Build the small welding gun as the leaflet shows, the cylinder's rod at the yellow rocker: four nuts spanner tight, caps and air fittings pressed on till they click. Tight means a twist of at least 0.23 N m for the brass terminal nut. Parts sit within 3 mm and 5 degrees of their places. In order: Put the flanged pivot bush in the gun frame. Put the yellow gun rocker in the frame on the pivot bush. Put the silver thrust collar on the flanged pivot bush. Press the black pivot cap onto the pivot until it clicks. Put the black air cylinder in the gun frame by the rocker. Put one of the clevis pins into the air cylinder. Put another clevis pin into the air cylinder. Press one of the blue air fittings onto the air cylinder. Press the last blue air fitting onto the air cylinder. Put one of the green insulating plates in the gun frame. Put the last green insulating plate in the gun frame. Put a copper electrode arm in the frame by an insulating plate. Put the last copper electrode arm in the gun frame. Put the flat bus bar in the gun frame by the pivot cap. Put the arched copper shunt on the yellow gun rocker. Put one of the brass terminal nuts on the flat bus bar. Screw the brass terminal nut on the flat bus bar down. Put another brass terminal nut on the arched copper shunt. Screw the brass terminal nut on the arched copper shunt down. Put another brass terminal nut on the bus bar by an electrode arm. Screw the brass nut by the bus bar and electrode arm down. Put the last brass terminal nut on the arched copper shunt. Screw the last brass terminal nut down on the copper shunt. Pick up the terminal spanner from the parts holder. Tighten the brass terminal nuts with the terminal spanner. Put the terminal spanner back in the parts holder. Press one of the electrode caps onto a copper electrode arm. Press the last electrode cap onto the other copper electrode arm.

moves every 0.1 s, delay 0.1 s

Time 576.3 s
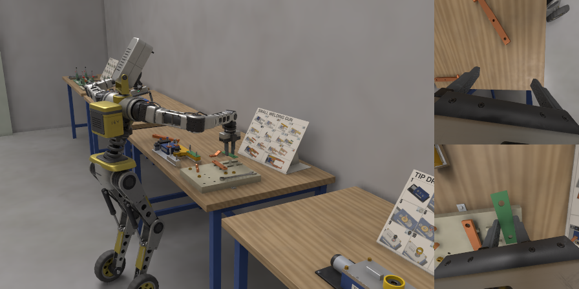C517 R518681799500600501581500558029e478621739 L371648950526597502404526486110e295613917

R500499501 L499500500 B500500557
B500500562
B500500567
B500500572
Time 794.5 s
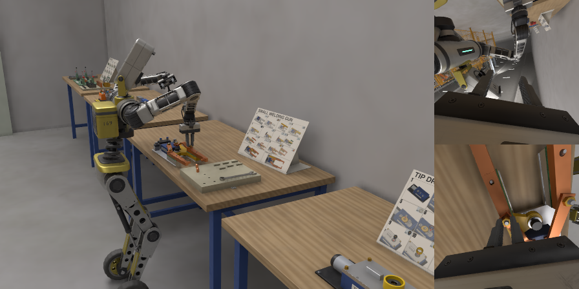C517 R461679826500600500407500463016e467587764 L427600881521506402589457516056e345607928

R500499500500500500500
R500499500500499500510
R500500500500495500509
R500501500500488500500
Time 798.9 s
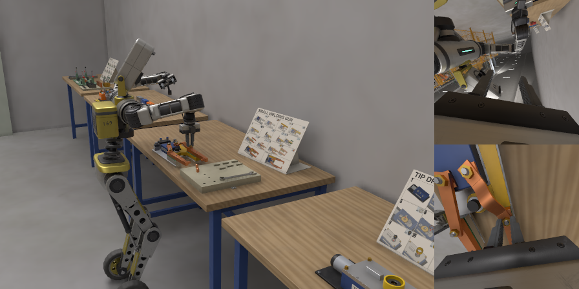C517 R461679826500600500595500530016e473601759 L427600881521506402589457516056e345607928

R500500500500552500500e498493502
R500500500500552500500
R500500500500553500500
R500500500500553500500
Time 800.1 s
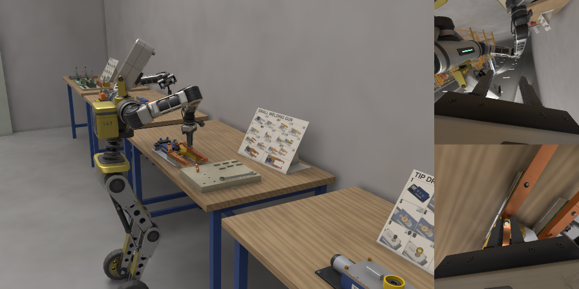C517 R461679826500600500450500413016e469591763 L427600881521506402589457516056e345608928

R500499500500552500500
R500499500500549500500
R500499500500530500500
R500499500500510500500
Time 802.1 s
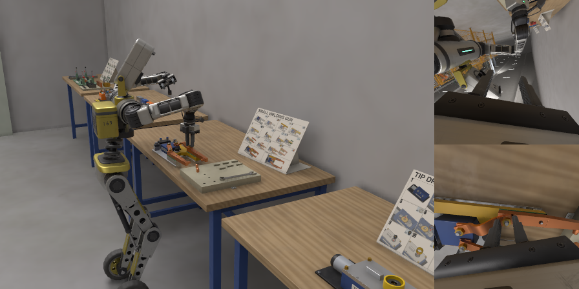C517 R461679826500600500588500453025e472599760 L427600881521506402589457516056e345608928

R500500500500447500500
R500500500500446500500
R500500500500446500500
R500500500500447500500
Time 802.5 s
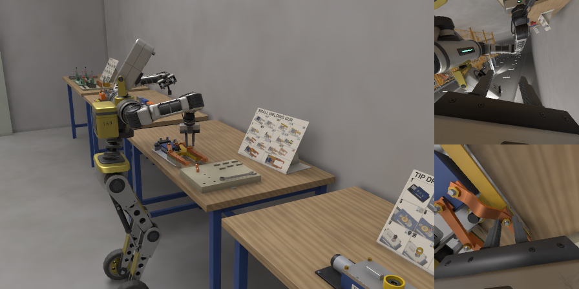C517 R461679826500600500594500533025e473601759 L427600881521506402589457516056e345608928

R500500500500447500500e501503499
R500501500500447500500
R500501500500446500500
R500500500500450500475
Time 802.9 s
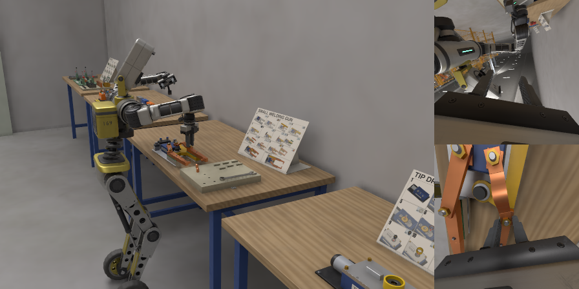C517 R461679826500600500541500591025e473603758 L427600881521506402589457516056e345607928

R500500500500471500500
R500500500500497500500
R500500500500522500500e499496501
R500500500500541500500
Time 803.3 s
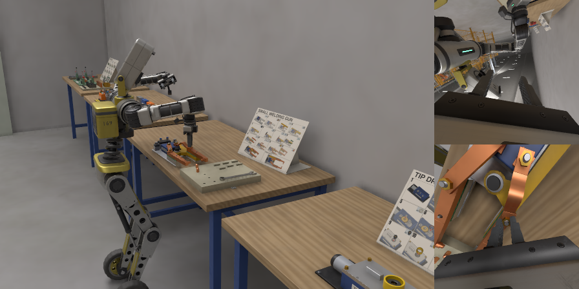C517 R461679826500600500531500595016e473603758 L427600881521506402589457516056e345608928

R500500500500549500500
R500500500500549500500e499495501
R500500500500549500500
R500500500500550500500
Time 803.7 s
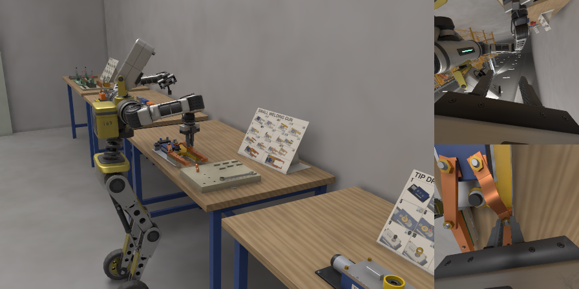C517 R461679826500600500587500549016e473602759 L427600881521506402589457516056e345608928

R500500500500550500500e498493502
R500500500500549500500
R500500500500549500500
R500500500500549500500
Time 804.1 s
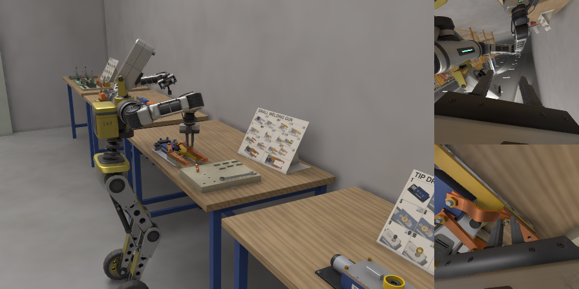C517 R461679826500600500597500475016e472599760 L427600881521506402589457516056e345608928

R500499500500549500500e498492503
R500499500500550500500
R500499500500550500500
R500499500500549500500
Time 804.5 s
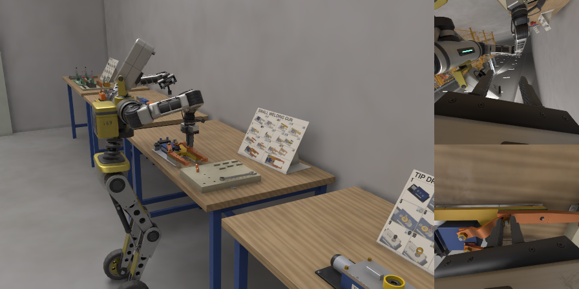C517 R461679826500600500553500415016e471597761 L427600881521506402589457516056e345607928

R500499500500549500500
R500499500500549500500e496490504
R500499500500549500500
R500499500500546500500
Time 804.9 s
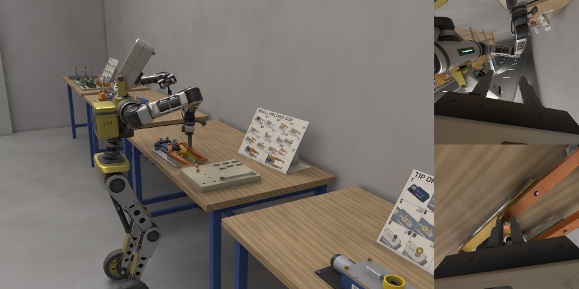C517 R461679826500600500481500402016e470593762 L427600881521506402589457516056e345608928

R500499500500529500500
hold
hold
hold
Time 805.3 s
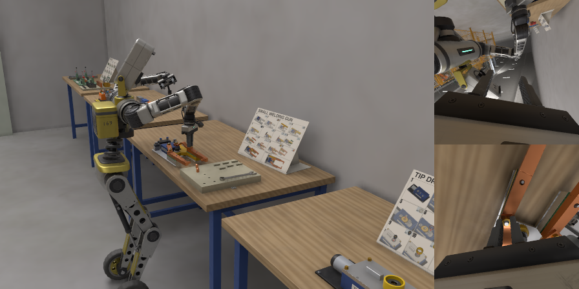C517 R461679826500600500457500410016e470592762 L427600881521506402589457516056e345607928

R500499500500518500508
R500499500500535500500
R500499500500541500500
R500499500499538500500
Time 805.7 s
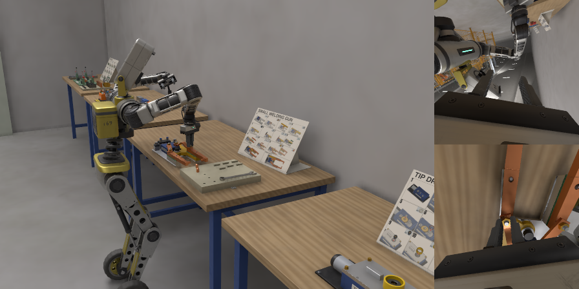C517 R461679826500600500424500435018e469590763 L427600881521506402589457516056e345607928

R500499500499524500508
R500500500500509500500
hold
hold
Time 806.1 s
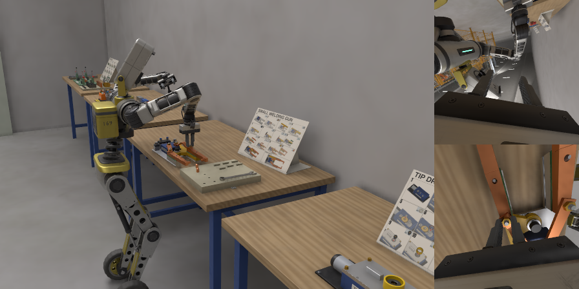C517 R461679826500600500412500453018e468589764 L427600881521506402589457516056e345607928

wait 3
R500501500
hold
hold
R500501500500500500510
R500501500500500500508
hold
hold
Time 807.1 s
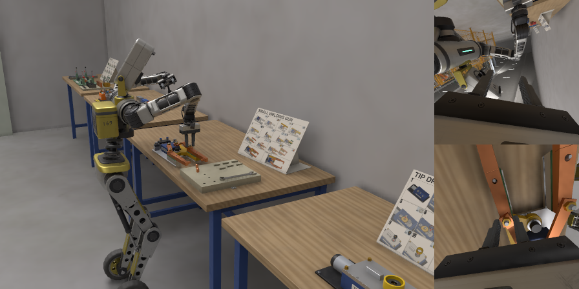C517 R461680826500600500412500453026e468589764 L427600881521506402589457516056e345607928

R501492498500499500500
R504478495500498500500
R511477487500494500500
R521489475500487500500
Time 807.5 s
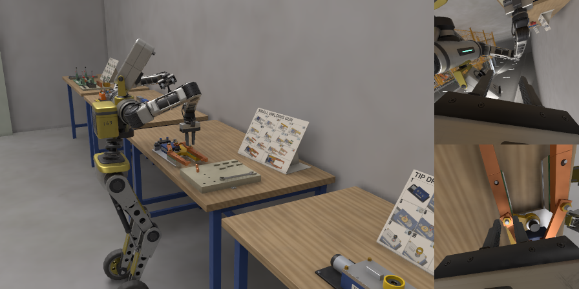C517 R463674825500600500413500450026e468587759 L427600881521506402589457516056e345607928

R528500466500483500500
R529504464500482500500e501506464
R529504464500482500506
R530504465500482500500
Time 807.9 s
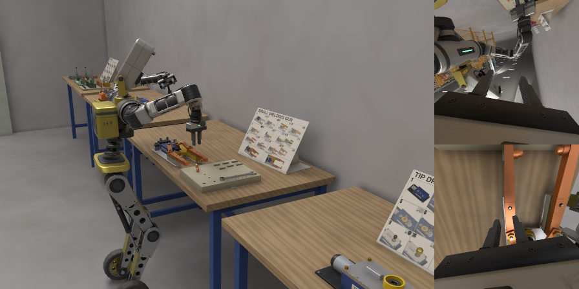C517 R474673810500600500429500430026e468590742 L427600881521506402589457516056e345607928

R529505465499481500500e499517467
R529505464499481499500e498520467
R529504464500482499500
R529504465500482500500
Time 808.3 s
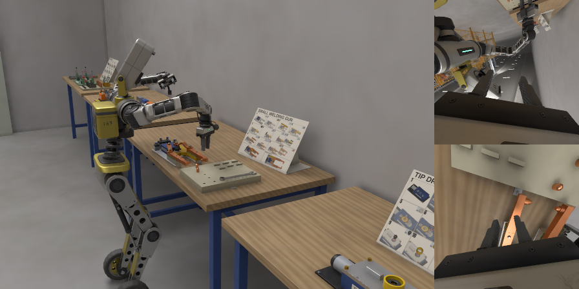C517 R488675794500600500451500413032e467597728 L427600881521506402589457516056e345607928

R530504465500482500500
R530504465500482500500
R529505464499481500500
R529505465499481500500e495515485
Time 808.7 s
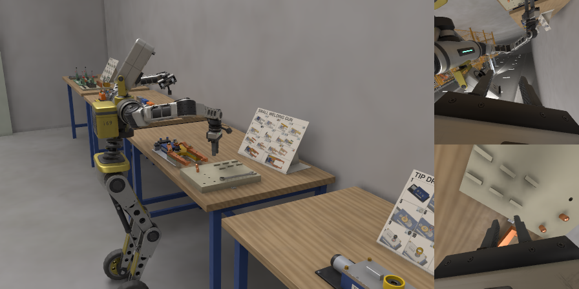C517 R503677776499600500481500402032e465602719 L427600881521506402589457516056e345607928

R529504465500482499500e495515486
R529504464500482499500e496510490
R530503465500482500500e498504496
R530504465500481500500
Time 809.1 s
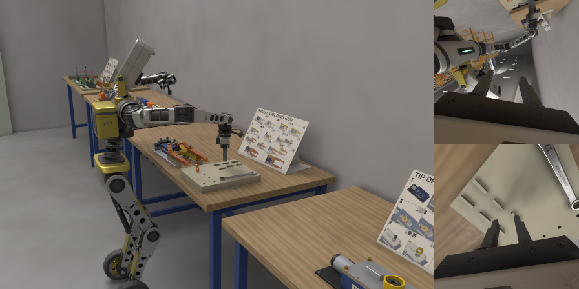C517 R514679763500600500505500400032e463607715 L427600881521506402589457516056e345608928

R529505465500481499500
R529504464500482499500
R529504465499482500500
R527504468499483500500
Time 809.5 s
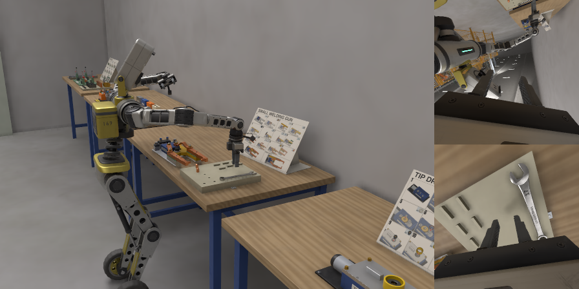C517 R527681747500600500532501405032e465610716 L427600881521506402589457516056e345608928

R520503477500487499500
R509501489500493499500
R503500498
hold
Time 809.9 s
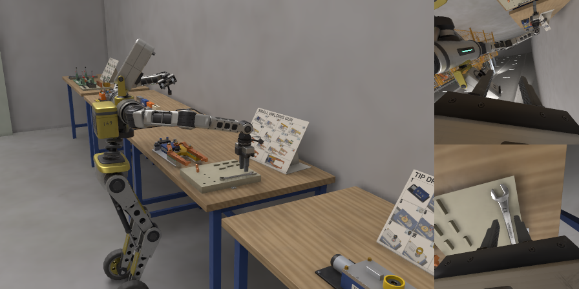C517 R534682738500600500547500412032e466612719 L427600881521506402589457516056e345608928

hold
hold
hold
R499507500
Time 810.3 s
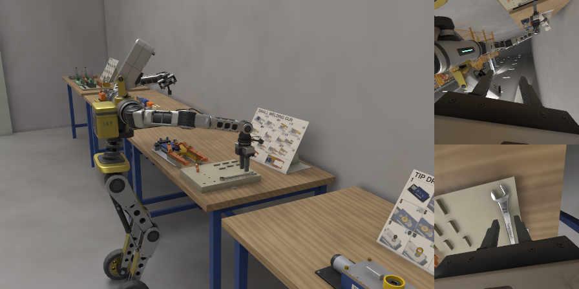C517 R534682739500600500547500412032e466612719 L427600881521506402589457516056e345608928

R499514500500499500500
R499517500
R500515500
R500509500
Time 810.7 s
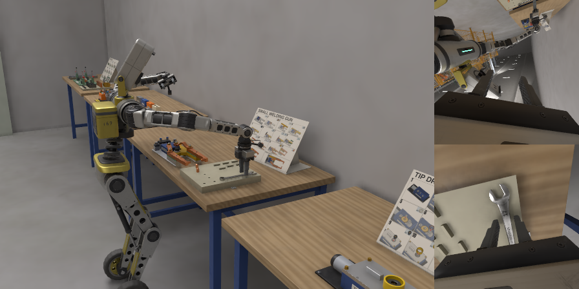C517 R534689739500600500547500412032e467615719 L427600881521506402589457516056e345608928

R500503500
hold
R500500499500500500468
hold
hold
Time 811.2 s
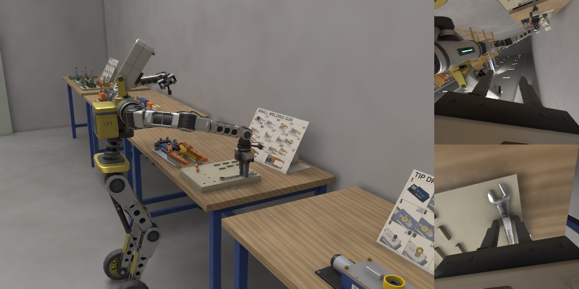C517 R534689738500600500547500412018e467616719 L427600881521506402589457516056e345608928

hold
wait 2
R494493509500493500500
R488487518500486500500
R482487528500478500500
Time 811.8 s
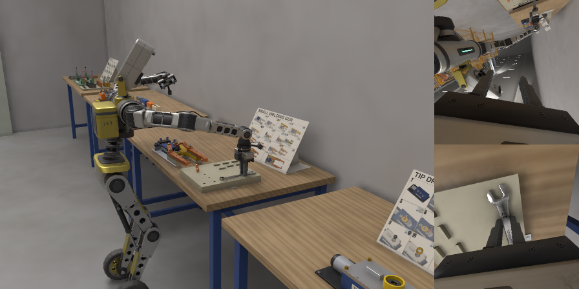C517 R532687741500600500554500416018e466614718 L427600881521506402589457516056e345608928

R477491535500472500500
R475493538500470500500e498490498
R475493538500470501500
R474494538500469501500
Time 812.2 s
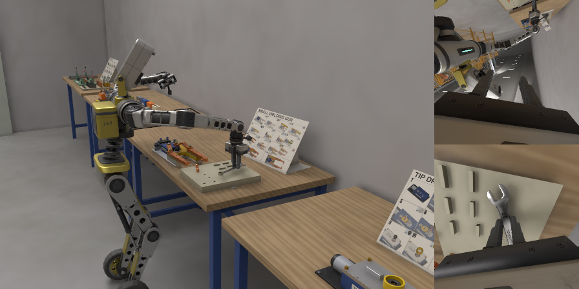C517 R522684756501600500584499445018e465610716 L427600881521506402589457516056e345607928

R474494538500469501500
R475494538500470500500
R475494538500470500500
R475494538500470501500
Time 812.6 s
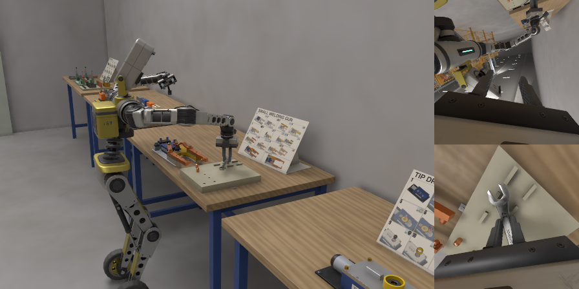C517 R511681773501600500599499490018e466608720 L427600881521506402589457516056e345607928

R475493538500470501500e507494517
R475494538500470501500e507493519
R475494538500470500500e507493521
R474494537500470500500e507495522
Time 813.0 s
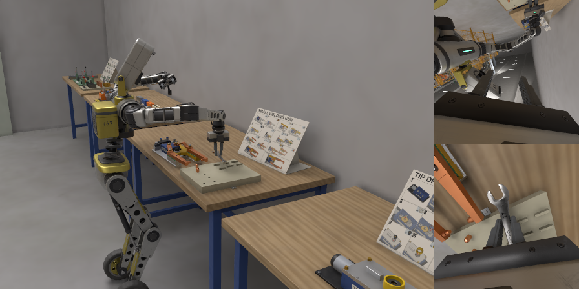C517 R499678790500600500593500536018e470606728 L427600881521506402589457516056e345608928

R475494538500469500500e507496524
R475494538500469501500e507497528
R475494538500470501500e506497530
R475494537501470500500e504495529
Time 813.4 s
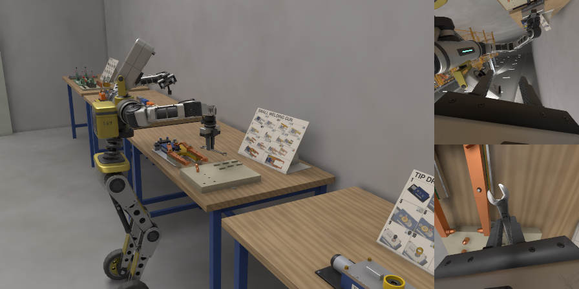C517 R488676807500600499566501575018e472604741 L427600881521506402589457516056e345607928

R475494538501470500500
R475494538500470500500
R475495538500470500500
R475496538500470500500
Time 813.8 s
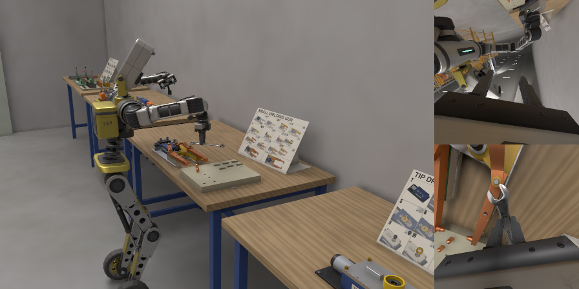C517 R475673826500600500519500598018e473603756 L427600881521506402589457516056e345607928

R475498537500470500500
R475499537500470500500
R475499538501470500500
R475500538501469500500
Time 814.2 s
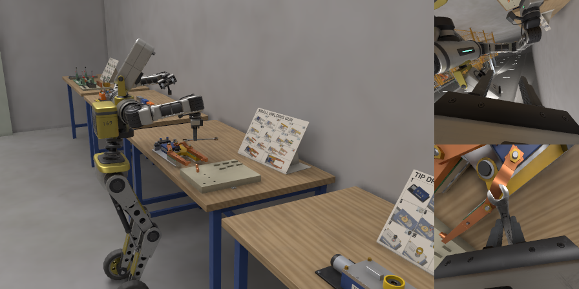C517 R465673841500600499478500598018e471605772 L427600881521506402589457516056e345607928

R476502537500470500500
R479506531500475500500
R484510524501481500500
R492512513501489499500
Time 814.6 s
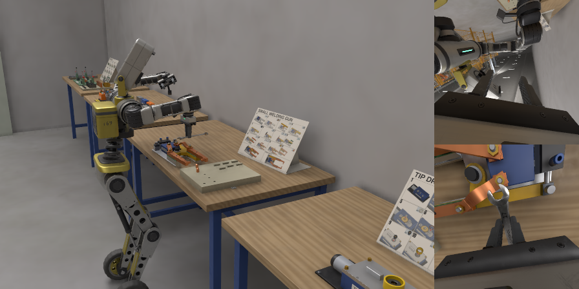C517 R455675855499600499440500580018e466609786 L427600881521506402589457516056e345607928

R498511504
R499507500
R500503500
hold
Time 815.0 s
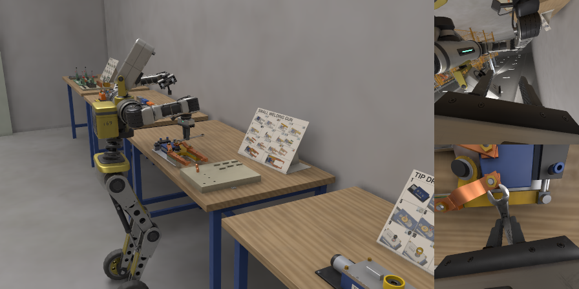C517 R454679858500600500435500576018e466611788 L427600881521506402589457516056e345607928

hold
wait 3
R498500500500498500500
R497500500500496500500
R496500499e500498499
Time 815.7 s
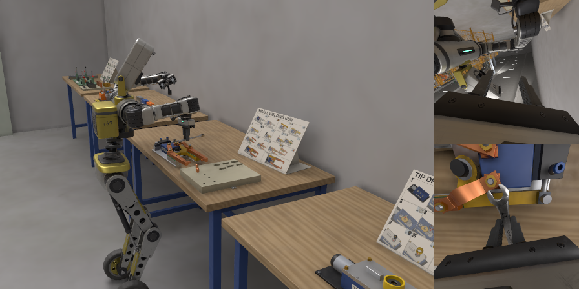C517 R453679858500600500434500575018e466611788 L427600881521506402589457516056e345607928

R497500497500499500500e500495499
R498500497
R498499497
R499499498
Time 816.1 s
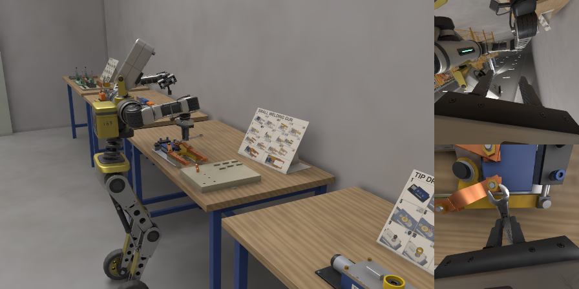C517 R452679857500600500432500574018e466609787 L427600881521506402589457516056e345608928

hold
hold
R497500494
R494500490
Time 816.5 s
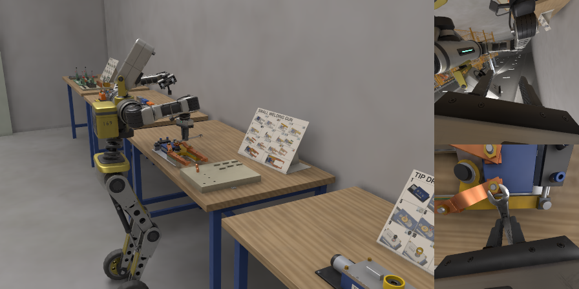C517 R451679855500600500433500574018e466609786 L427600881521506402589457516056e345608928

R497500492500502500500
R498500492498504501500
R499500491498508501500
R500500490498511501500
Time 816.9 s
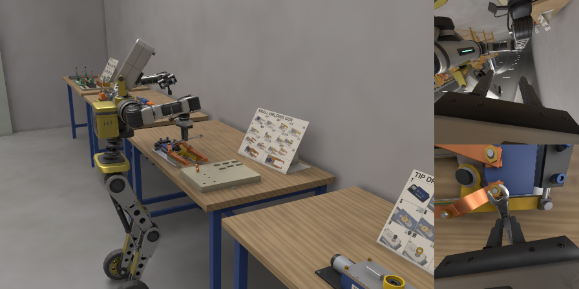C517 R452679854501600502438499579018e467609784 L427600881521506402589458516056e345608928

R500500489498512501500
R500500488498512501500
R500500488498513501500
R500500488498513501500
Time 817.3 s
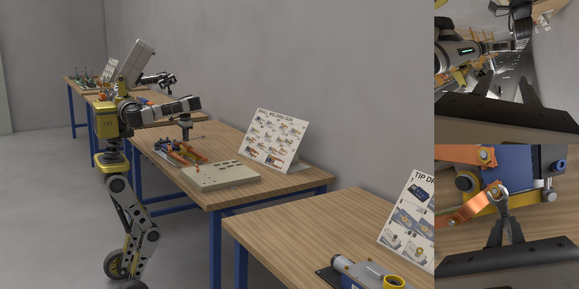C517 R454679852501600502454499589018e468608782 L427600881521506402589458516056e345608928

R499500489498511501500
R498500489498509502500
R497500491498507502500
R496500492
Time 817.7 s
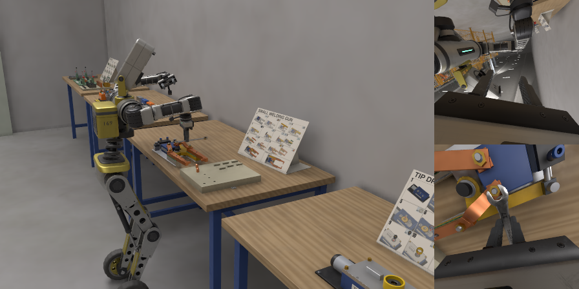C517 R455679850501600502466498594018e469608780 L427600881521506402589458516056e345608928

R496500493497502501500
hold
hold
R495500495497498502500
R495499497497495502500
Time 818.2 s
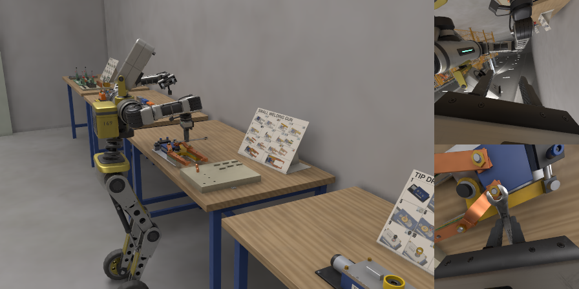C517 R455679850501600502467498594018e469608780 L427600881521506402589458516056e345608928

R498499500
R503500503498497501500
R510499507
R510498506
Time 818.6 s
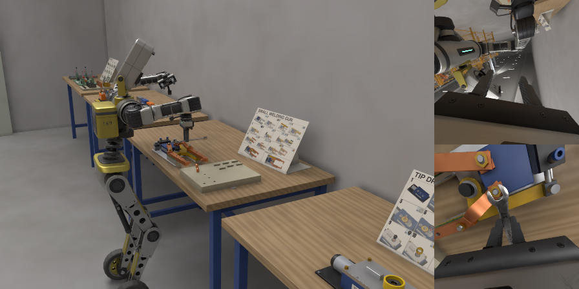C517 R455679851499600500462500593018e468609782 L427600881521506402589457516056e345608928

R506489498500501499500
R501481488500503499500
R497484473500506500500
R496492459500510500500
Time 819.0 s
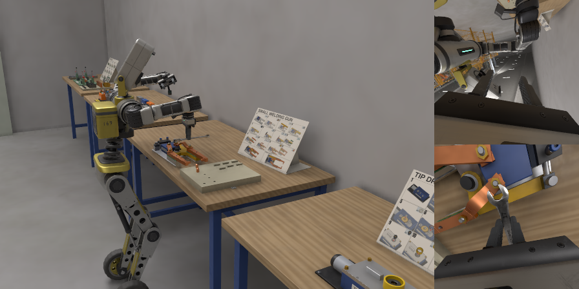C517 R457674848500600500466500594018e470605777 L427600881521506402589457516056e345608928

R496498453500511500500
R496500453500511501500e506492457
R495502453500512501500
R495504454499511500500
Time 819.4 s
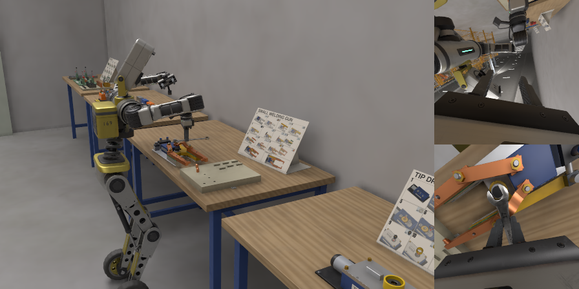C517 R455673828499600501482499598018e473602757 L427600881521506402589457516056e345608928

R496507464499509500500
R498510476500506500500
R499511488500503500500
R499510496
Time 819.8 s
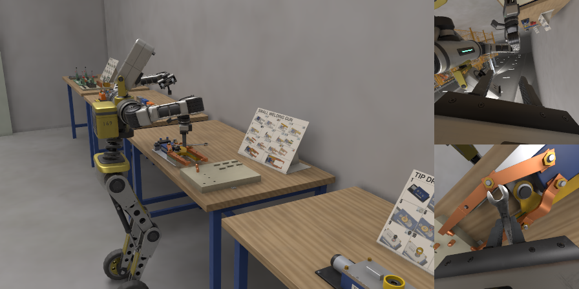C517 R454677814500600501494499600018e473603747 L427600881521506402589457516056e345608928

R500506499
R500502500
hold
R500500500
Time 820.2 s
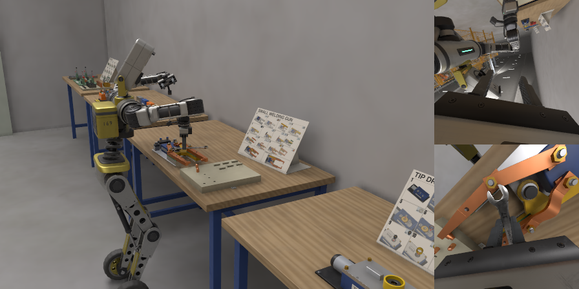C517 R454679814500600500494500600018e473604747 L427600881521506402589457516056e345608928

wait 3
R500500500500502501500
R500501499499503502500
R498501499500502501500
R497500499
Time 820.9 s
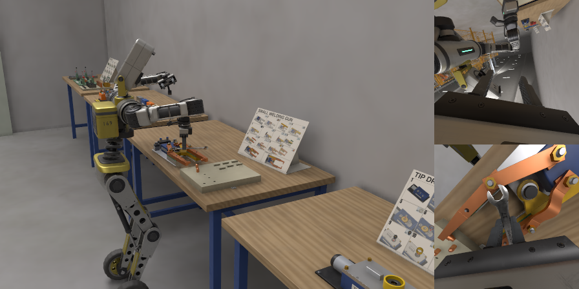C517 R454679813498600500497500600018e473605746 L427600881521506402589457516056e345608928

R496500498
R496500498
R497500499
hold
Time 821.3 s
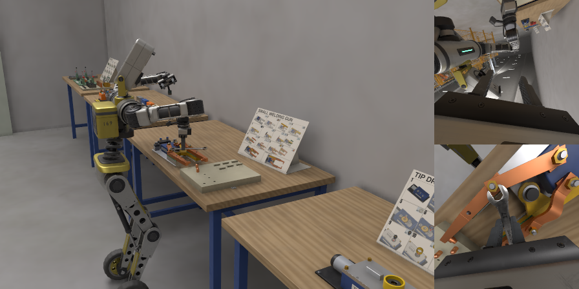C517 R452679813498600500497500600018e473605746 L427600881521506402589457516056e345608928

hold
R494499498
R489499497
R492499497500503500500
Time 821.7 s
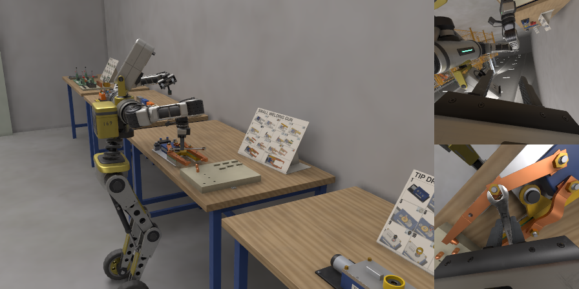C517 R450679812498600500497500600018e473605746 L427600881521506402589457516056e345608928

R498500497499506500500
R500500496500509500500e499496497
R499500494500512500500
R499499493500514500500
